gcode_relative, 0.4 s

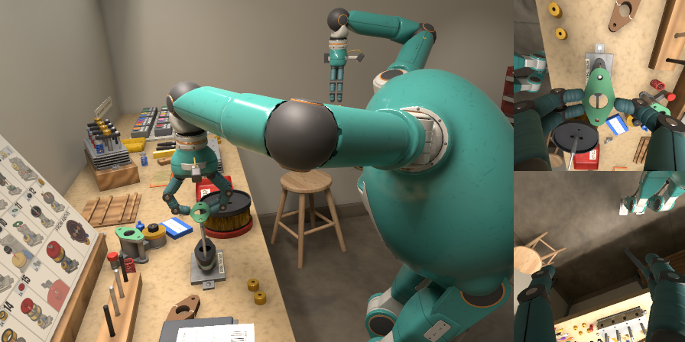R 248 -401 1081, 0 0 -100, 0 100 0, 126, tips 0 -75 146, 12 74 147, -12 74 147. L 462 326 986, 3 -3 -100, 92 40 2, 37, tips 0 28 130, 12 -26 130, -12 -27 131. Base. Camera 125 1020 1374, 27 -89 -37, -96 -26 -6

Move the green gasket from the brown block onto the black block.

T2 G91 G1 X0.2 Y0.2 Z-4.1 A0.0 B0.0 C0.0 S22.2
